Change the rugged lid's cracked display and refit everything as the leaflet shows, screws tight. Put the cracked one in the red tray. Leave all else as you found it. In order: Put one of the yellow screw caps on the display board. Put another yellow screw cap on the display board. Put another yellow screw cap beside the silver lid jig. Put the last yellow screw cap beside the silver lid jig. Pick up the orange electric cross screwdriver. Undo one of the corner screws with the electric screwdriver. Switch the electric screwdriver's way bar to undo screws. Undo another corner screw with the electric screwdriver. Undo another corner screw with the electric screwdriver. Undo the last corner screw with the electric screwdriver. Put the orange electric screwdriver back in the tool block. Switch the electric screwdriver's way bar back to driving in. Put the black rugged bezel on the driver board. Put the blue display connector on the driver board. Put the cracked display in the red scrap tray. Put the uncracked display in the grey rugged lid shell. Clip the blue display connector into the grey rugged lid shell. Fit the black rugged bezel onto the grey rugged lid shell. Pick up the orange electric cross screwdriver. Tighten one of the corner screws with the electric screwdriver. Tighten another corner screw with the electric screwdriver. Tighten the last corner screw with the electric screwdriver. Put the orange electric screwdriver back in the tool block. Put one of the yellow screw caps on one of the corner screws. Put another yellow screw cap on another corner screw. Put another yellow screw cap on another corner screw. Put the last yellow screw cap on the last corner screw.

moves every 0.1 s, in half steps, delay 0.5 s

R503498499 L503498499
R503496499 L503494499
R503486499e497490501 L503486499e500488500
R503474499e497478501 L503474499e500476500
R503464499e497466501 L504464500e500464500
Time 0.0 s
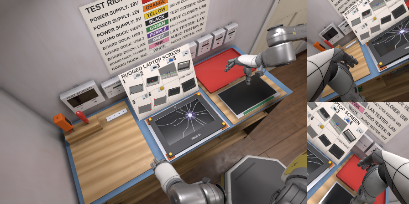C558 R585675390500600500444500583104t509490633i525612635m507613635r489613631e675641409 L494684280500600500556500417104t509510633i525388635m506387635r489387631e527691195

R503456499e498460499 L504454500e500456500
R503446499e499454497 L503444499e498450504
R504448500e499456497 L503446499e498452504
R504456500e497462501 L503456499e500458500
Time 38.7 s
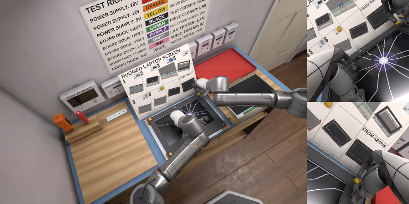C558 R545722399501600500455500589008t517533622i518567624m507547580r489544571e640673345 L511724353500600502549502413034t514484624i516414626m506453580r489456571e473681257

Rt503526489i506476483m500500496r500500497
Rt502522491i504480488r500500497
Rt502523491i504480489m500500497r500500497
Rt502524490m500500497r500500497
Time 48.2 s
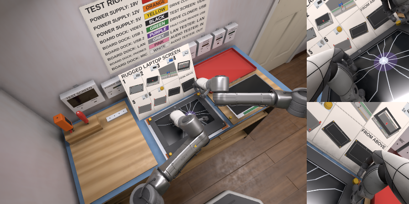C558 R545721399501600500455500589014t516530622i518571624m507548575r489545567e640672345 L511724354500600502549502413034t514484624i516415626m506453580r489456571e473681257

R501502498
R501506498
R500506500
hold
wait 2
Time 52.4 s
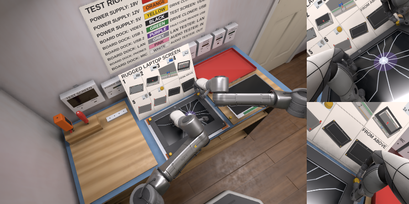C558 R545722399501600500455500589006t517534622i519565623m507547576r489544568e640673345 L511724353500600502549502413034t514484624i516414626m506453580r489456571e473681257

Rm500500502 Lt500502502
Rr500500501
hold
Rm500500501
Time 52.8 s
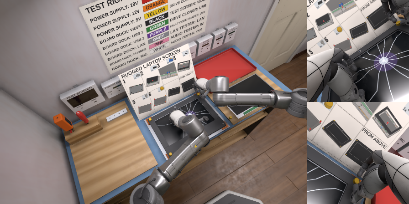C558 R545722399501600500455500589011t517531622i518570624m507547577r489544569e640673345 L511724354499600502549502413034t514484624i516414627m506453580r489456571e473681257

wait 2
Rt500503500i500497500
Rt501504500i501495500 Li499500500
R498498499t501504500
Rt501504500i501495500 Li500501500
Rt501504500i500495500
Rt500499500i500495500
Rt500505498i500495497
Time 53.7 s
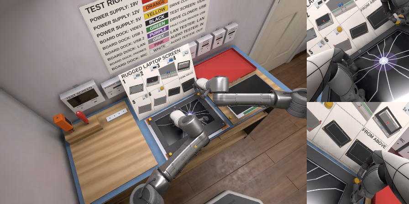C558 R545722399501600500455500589008t517533622i518568624m507547580r489543571e640673345 L511723353500600502549502413034t514484625i516414627m506453580r489456571e473681257

Rt502519493i504483490m500500497r500500497
Rt503529487i506475483 Lt499502502
Rt502524490i504480488m500500496r500500497
Rt503525489i505478487m500500497r500500497
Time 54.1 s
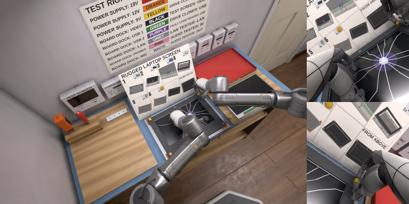C558 R544722399501600500455500589004t517535622i519563624m507547580r489543571e640673345 L511724353500600502549502413034t514484624i516414627m506453580r489456571e473681257

R500502500t503525488i505478486m500500497r500500497
Rt503525488m500500497r500500497
Rt503526488m500500497r500501497 Lt499503502i500500499
Rt503526488i505477486m500500497
Rt503527487i505477485m500501497r500501498
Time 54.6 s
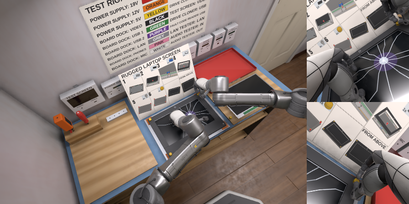C558 R544722399501600500455500589001t518537622i519561623m507547576r489543568e640673345 L511723353500600502549502413033t514483625i516414627m506453580r489456571e473681257

Rt503527487r500501499 Li500500501
Rt503527487r500501499
Rt503527487i505476485
Rt503528486i505476484 Lt499504502
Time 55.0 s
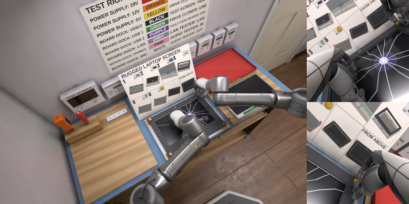C558 R544722399500600500455500589001t517537622i519561623m507547573r489544564e640673345 L511723353500600502549502413033t514483625i516415626m506453580r489456571e473681257

Rt503528486
Rt503529485i505475483
R500500500t503530484i505474482m500500499
Rt504530484i506474482r500501499
R500498500t504531484i506473481
Rt504532483
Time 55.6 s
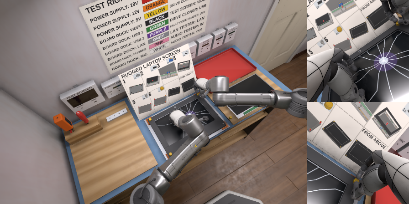C558 R544722399500600500455500589001t517537622i519561623m507548570r489546562e640673345 L511723353500600502549502413033t514483625i516415627m506453580r489456571e473681257

R500496500t504532483i507472480 Li500499499
Rt504533482i507472479m500500499
R500494500t504533481i507471478r500500499
Rt504534481
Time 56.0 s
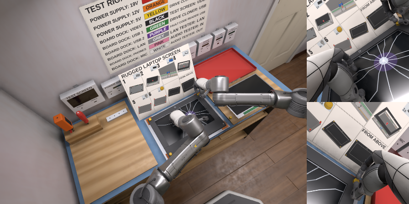C558 R544722399501600500455500589001t517537622i519561623m507548569r489546562e640673345 L511723354500600502549501413033t514484625i516415627m506453580r489456571e473681257

Rt504533481 Li500500501
Rt504533481
Rt504533481
Rt504533481
Rt504533481 Li500501500
R500492500t504533481
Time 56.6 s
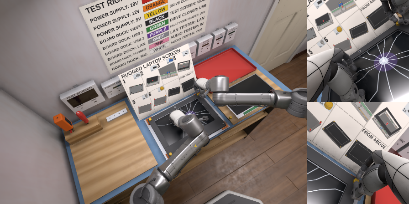C558 R544721399501600500455500589001t517538623i519561623m507548568r489546560e640672345 L511723354500600501549501413034t514484625i516414627m506453580r489456571e473681257

Rt504533480 Lt499504501
Rt504533480
R500490500t504533480
Rt504533480
Rt504533481
Rt504533480 Lt499503502
R500488500t504533480
Rt504533480
Rt504533480
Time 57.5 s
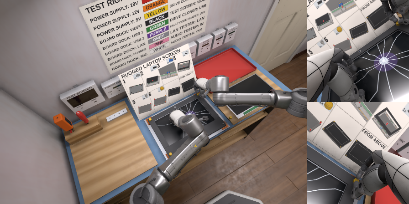C558 R545721399501600500455500589000t518538623i519562624m507548568r489546560e640672345 L511724354500600502549502413034t514484625i516415626m506453580r489456571e473681257

Rt504533480 Li501500499
R500500500t504533480 Lt499504502
Rt504533480
Rt504533480 Li499500500
Rt504533480 Li499500501
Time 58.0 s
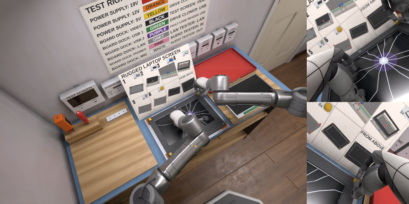C558 R545720399500600500455500589000t518538623i519562624m507548568r489546560e640672345 L511723353500600502549502413034t514484625i516415627m506453580r489456571e473681257

Rt504533480
R504496496t503528484i506474482m500501499
R512492490t502523487i505478486 Lt499504502
R529490483t501520489i504482489e530496502
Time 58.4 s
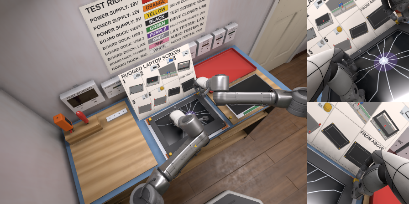C558 R545720399501600500455500589000t518538623i519562624m507548568r489546560e640672345 L511723354500600501549501413034t514484625i516415626m506453580r489456571e473681257

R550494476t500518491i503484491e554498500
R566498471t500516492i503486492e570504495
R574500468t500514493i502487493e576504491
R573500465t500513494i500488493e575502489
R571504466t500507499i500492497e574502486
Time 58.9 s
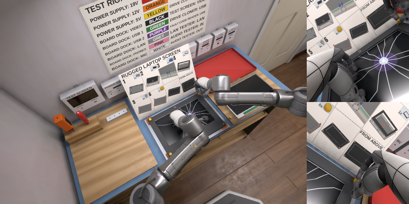C558 R547719397501600500455500589001t518538623i519562624m507549567r489546560e644671346 L511723354500600501549501413034t514484625i516415627m506453580r489456571e473681257

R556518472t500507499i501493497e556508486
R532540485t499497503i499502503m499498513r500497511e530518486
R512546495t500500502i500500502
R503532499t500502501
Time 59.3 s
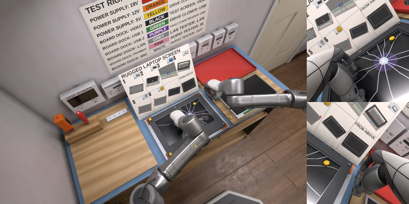C558 R562718391500600501455499589000t519545619i521556621m507549567r489546560e660672344 L511723354500600501549501413034t514484625i516415627m506453580r489456571e473681257

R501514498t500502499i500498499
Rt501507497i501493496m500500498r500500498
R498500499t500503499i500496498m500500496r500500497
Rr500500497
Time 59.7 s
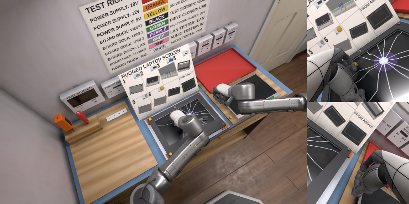C558 R570725387500600500455500589000t518543622i520557624m507547577r489543569e668675341 L511723354500600501549501413034t514484625i516415627m506453580r489456571e473681257

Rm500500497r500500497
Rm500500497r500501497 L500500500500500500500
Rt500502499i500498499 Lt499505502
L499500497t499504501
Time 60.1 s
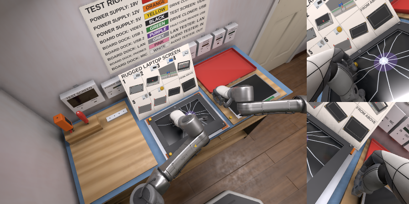C558 R570727387501600500455500589000t519544622i520556623m507547578r489543570e668676341 L511723354500600501549501413034t514484625i516415627m506453580r489456571e473681257

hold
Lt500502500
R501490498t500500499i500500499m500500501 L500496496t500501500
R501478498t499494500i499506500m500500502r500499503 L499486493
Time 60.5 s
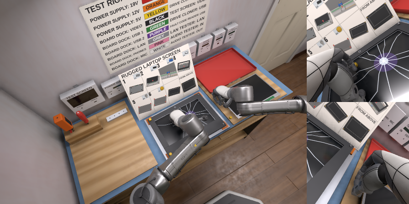C558 R570727387501600500455500589000t519544622i520556624m507547574r489544566e668676341 L511723354500600501549500413036t513486626i516415627m506453580r489456571e473680257

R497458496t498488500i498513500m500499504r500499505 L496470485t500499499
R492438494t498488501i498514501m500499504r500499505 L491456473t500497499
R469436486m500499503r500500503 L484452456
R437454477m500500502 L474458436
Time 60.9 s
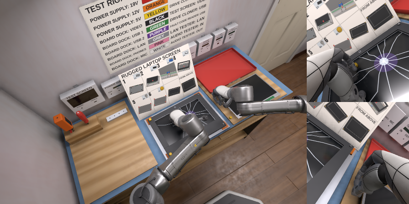C558 R570727387501600500455500589000t518543622i520557623m507547574r489544565e668676341 L511723354500600501549501413037t513487626i516415627m506453580r489456571e473681257

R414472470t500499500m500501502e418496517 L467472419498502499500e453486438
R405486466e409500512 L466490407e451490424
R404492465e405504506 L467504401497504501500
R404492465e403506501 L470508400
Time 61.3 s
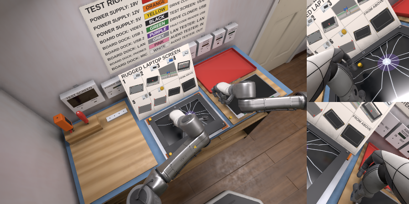C558 R567716386500600500455500589012t516531622i518571624m507546578r489543571e666671343 L509715348500600502549502413035t514485625i516415627m506453580r489456571e469678254

R405492466e403504496 L471508402498502499500
R407494467e403502492 L472510405498502499500
R407494467e405498488 L475508420
R406494468501500503500e405496484 L484504443497502501500
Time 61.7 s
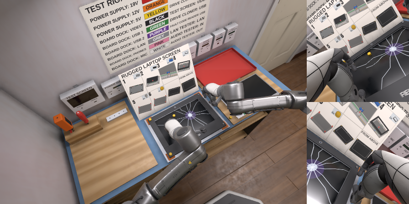C558 R548712380501600500455500589013t516530622i518572624m507547580r489543571e648671346 L503712330500600502547502412034t514484625i516415627m506453580r489456571e459676238

R409500468e410496479 L492502467
R417508465
R431512468 L502500496
R454512477
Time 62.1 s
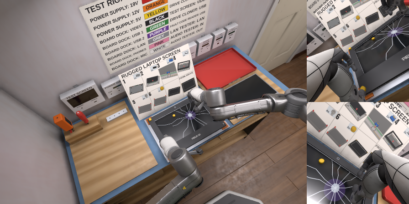C558 R528711373501600500455501589014t516530622i518572624m507547580r489543571e628671344 L497714311500600502546502411034t514484625i516415627m506453580r489456571e453675219

R476508486
hold
hold
hold
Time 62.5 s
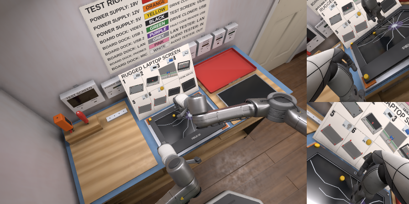C558 R510713366501600500455501589014t516530622i518572624m507547580r489543571e611671339 L495715307499600501546501411034t514484625i516415627m506453580r489456571e451674215

hold
hold
L503498499
R505496498 L506498501
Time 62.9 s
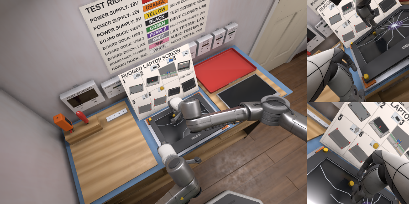C558 R506714364500600500455500589014t516530622i518572624m507547580r489543571e607671338 L495715307499600500546501411034t514484625i516415627m506453580r489456571e451674215

R507496499
hold
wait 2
R499510502
R497522505
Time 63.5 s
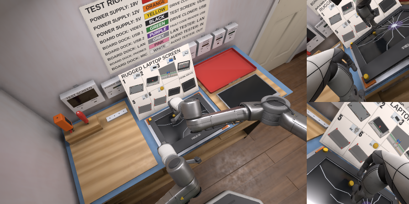C558 R506714364500600500455500589014t516530622i518572624m507547580r489543571e608671338 L496715307500600501546501411034t514484625i516415627m506453580r489456571e452674215

R497534505
R497536505
R499528502
R500518500
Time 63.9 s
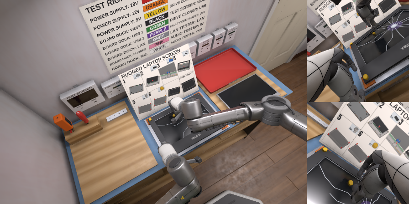C558 R507714365500600500455500589014t516530622i518572624m507547580r489543571e608672338 L496715307499600501546501411034t514484625i516415627m506453580r489456571e452674215

R503508499
hold
hold
hold
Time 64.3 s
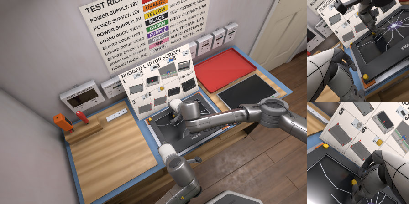C558 R505721366500600500455500589014t516530622i518572624m507547580r489543571e607675336 L496715307499600500546501411034t514484625i516415627m506453580r489456571e452674215

Rt501504500i501496500 L505504503500502500500t501497497i501503497
Rt501505500i501494500 L506508505t501494497i501506497
Rt501505500i501494500 Lt502491498i501509498
Rt501505500i500494500 L504500502t502491499i501510499
